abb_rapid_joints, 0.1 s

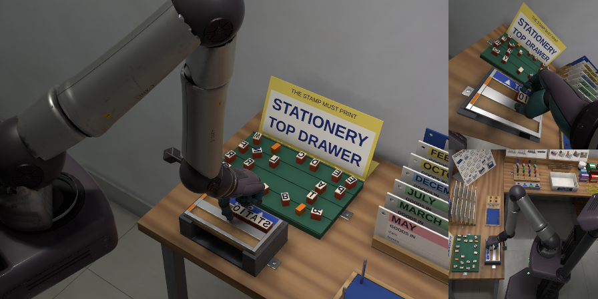R joints 27 55 10 127 -22 -37 -13, 435 -39 63, 2 1 -100, 98 20 2, 17, tips 15 24 124, 15 70 126, 7 43 70, -10 41 60, -22 40 54. Torso joints 817. Base. Camera -167 -778 1087, 46 59 -67, 77 -63 -3
MoveAbsJ [26.5,55.2,9.6,127.5,-22.4,-36.7,-12.8], vmax, fine, tool0;
g_MoveTo 17.4;
Set_thumb [15.5,24.2,124.4];
Set_index [15.4,70.0,125.8];
Set_middle [6.9,43.2,69.8];
Set_ring [-9.9,41.0,59.8];
Set_little [-21.8,39.9,54.2];
Set_torso [817.4];
Set_base [0.0,0.0,0.0];

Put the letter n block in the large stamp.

MoveAbsJ [26.7,54.3,9.8,127.9,-22.5,-36.2,-12.6], vmax, fine, tool0;
g_MoveTo 17.5;
Set_thumb [14.9,24.0,124.4];
Set_index [14.9,69.6,125.7];
Set_middle [5.9,43.8,73.0];
Set_ring [-9.9,40.9,64.6];
Set_little [-21.3,39.8,58.1];
Set_base [0.0,0.1,0.0];
